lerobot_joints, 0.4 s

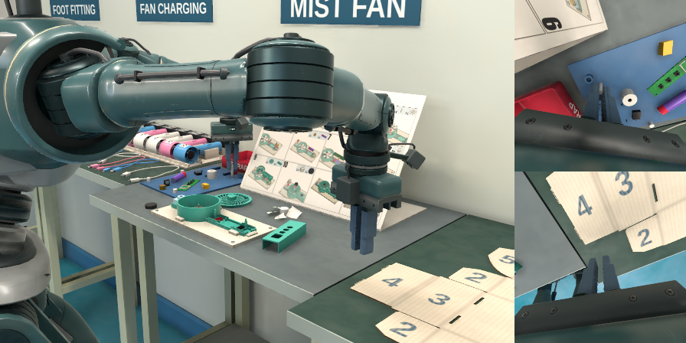R joints 106 64 -118 104 -86 75 -144, 439 -339 98, 0 0 -100, 3 -100 0, 10. L joints 91 44 -112 61 -78 71 -95, 568 373 43, 0 0 -100, -94 34 0, 6. Torso joints 372. Base. Camera -109 -980 452, 47 84 -27, 87 -49 0
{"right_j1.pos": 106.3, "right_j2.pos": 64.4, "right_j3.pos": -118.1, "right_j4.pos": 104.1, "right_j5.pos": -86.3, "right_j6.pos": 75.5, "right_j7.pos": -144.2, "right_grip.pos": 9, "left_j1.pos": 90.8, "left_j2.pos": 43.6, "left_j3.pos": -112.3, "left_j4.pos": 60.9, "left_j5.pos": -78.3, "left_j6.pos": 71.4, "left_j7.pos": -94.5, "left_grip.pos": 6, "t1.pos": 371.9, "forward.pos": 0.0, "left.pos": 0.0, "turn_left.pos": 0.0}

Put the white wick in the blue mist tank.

{"right_j1.pos": 106.4, "right_j2.pos": 64.4, "right_j3.pos": -118.1, "right_j4.pos": 104.2, "right_j5.pos": -86.3, "right_j6.pos": 75.5, "right_j7.pos": -144.2, "right_grip.pos": 9, "left_j1.pos": 94.9, "left_j2.pos": 47.0, "left_j3.pos": -112.7, "left_j4.pos": 69.5, "left_j5.pos": -79.7, "left_j6.pos": 73.3, "left_j7.pos": -85.8, "left_grip.pos": 3, "t1.pos": 371.9, "forward.pos": -0.1, "left.pos": 0.0, "turn_left.pos": 0.0}
